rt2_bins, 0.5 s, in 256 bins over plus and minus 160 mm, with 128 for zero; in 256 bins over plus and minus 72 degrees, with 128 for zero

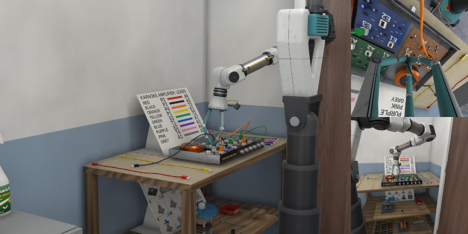R 493 -269 904, 6 14 -99, -2 99 14, 3, tips 0 -15 198, 3 2 198, -4 2 198. Base. Camera -606 1649 1345, 55 -82 -15, -83 -56 0

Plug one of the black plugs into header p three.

0 127 127 121 130 127 132 193 128 130 127 125 126 126 131 126 126 128 128 128
